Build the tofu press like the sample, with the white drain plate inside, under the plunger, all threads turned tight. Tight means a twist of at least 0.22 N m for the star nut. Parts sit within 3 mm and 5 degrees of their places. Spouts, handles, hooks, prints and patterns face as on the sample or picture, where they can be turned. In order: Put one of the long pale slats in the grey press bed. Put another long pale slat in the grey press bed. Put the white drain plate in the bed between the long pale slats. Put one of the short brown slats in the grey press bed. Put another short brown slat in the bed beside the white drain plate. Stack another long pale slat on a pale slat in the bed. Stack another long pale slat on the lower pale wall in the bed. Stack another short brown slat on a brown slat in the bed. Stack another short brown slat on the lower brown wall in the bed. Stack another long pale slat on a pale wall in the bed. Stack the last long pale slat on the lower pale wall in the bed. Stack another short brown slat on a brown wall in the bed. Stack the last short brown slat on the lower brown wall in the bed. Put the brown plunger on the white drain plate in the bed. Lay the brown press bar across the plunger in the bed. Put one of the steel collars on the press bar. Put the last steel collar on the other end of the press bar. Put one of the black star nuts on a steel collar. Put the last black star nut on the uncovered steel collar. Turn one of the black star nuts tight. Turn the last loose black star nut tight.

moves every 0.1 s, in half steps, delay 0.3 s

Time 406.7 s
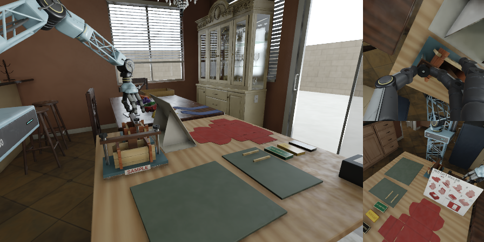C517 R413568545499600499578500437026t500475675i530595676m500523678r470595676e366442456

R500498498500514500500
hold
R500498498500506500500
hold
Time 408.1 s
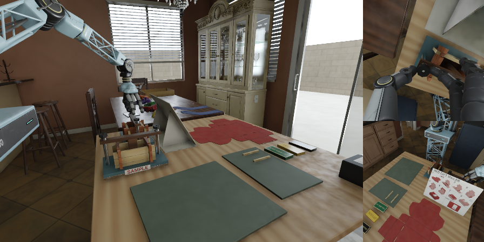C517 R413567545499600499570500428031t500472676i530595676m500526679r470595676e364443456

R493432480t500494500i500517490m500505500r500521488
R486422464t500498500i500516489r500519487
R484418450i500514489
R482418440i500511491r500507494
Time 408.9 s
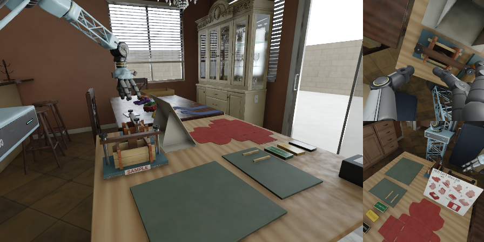C517 R409541532499600500569500428045t500465676i530623658m500533678r470622660e359421440

R492496473
Rr500503497
R499504496
hold
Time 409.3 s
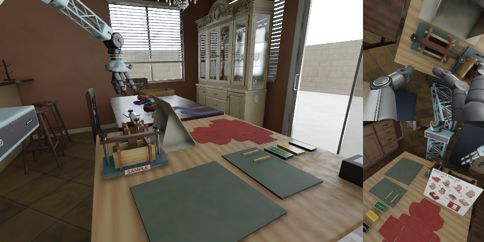C517 R407534525499600500569500428044t500465676i530625656m500532678r470622659e356414434

hold
Rr500504496
hold
hold
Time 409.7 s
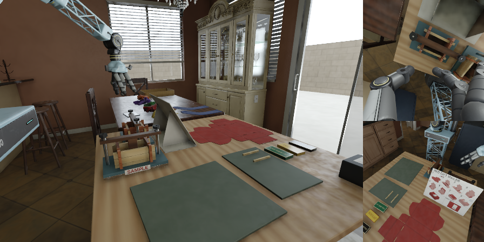C517 R406535524499600499569500428044t500465676i530625657m500532678r470622660e356414433

Rr500504496
hold
hold
hold
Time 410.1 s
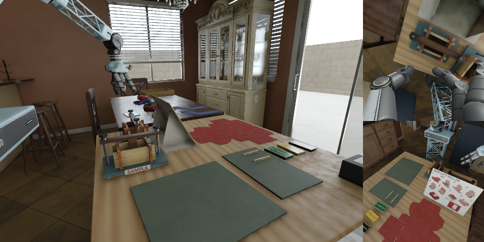C517 R406535524499600499569500428044t500465676i530625657m500532678r470622660e356414433

done
